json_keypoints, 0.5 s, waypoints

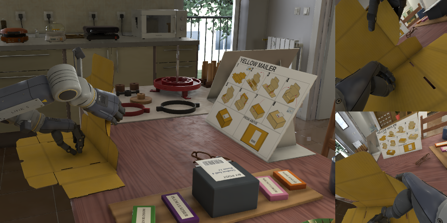R 581 -45 916, -1 83 -55, 98 -11 -18, 67, tips 15 6 124, 21 88 125, 4 89 125, -12 88 122, -27 90 109. L 507 21 768, 36 2 -93, -93 -6 -36, 1, tips 15 -42 123, 21 -58 125, 4 -58 125, -12 -59 121, -28 -60 109. Base. Camera 391 -1042 1219, 36 89 -30, 93 -37 1
{"right": {"points": [581.5, -145.5, 982.6, 538.2, -40.5, 924.2, 623.4, -50.3, 908.6], "thumb": [15.3, 6.0, 124.0], "index": [21.5, 87.6, 125.2], "middle": [3.7, 88.7, 125.3], "ring": [-12.3, 88.5, 121.9], "little": [-27.2, 90.4, 108.7]}, "left": {"points": [464.1, 18.5, 880.3, 497.5, 20.3, 764.6, 517.1, 21.5, 772.2], "thumb": [14.9, -42.1, 123.0], "index": [21.1, -58.2, 125.5], "middle": [3.6, -58.0, 125.3], "ring": [-12.4, -58.6, 121.4], "little": [-27.6, -60.4, 109.3]}, "base": [0.0, 0.0, 0.000]}

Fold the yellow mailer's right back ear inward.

{"right": {"points": [625.4, -159.8, 967.5, 583.3, -50.3, 916.5, 666.5, -66.8, 889.8], "thumb": [15.3, 6.6, 124.0], "index": [20.5, 88.7, 125.2], "middle": [3.7, 89.0, 124.9], "ring": [-12.4, 89.4, 121.4], "little": [-28.0, 91.3, 108.5]}, "left": {"points": [505.0, 21.1, 876.9, 481.6, 19.8, 756.0, 537.0, 23.4, 758.0], "thumb": [15.9, -8.6, 126.5], "index": [21.1, -59.8, 125.5], "middle": [3.6, -59.6, 125.3], "ring": [-12.4, -60.2, 121.4], "little": [-27.4, -62.8, 109.3]}, "base": [0.1, 0.0, 0.000]}
